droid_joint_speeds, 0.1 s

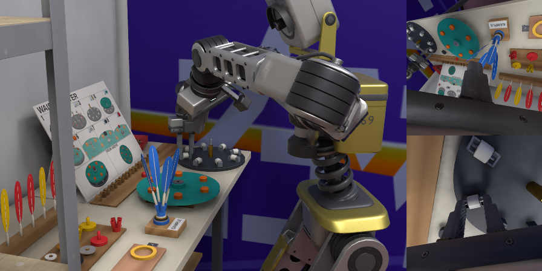R joints 87 99 -106 106 -95 71 88, 294 -504 41, 0 0 -100, -98 -17 0, 27. L joints 128 63 -105 132 -54 59 -164, 310 99 291, 6 -57 -82, 77 55 -33, 0. Torso joints 394. Base. Camera 416 1164 582, -10 -95 -28, -99 11 1

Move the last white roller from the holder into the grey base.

[0.00, 0.00, 0.00, 0.00, 0.00, 0.00, 0.00, 0.71, 0.00, 0.00, 0.00, 0.00, 0.00, 0.00, 0.00, 1.00, 0.000, 0.000, 0.000, 0.00]
